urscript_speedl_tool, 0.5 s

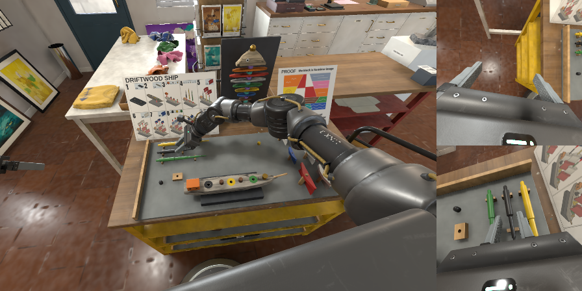R -182 602 498, -70 71 -9, -13 0 99, 32. L -613 448 297, 4 87 50, 100 0 -8, 110. Base. Camera 1453, 0 76 64, 100 0 0

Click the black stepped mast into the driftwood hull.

speedl(in_tool([-0.024, 0.000, 0.022, 0.00, 0.00, 0.00]), a=5) # right
rq_move(180) # right
speedl(in_tool([0.000, 0.000, 0.000, 0.00, 0.00, 0.00]), a=5) # left
rq_move(0) # left
set_base([0.000, 0.000, 0.000])
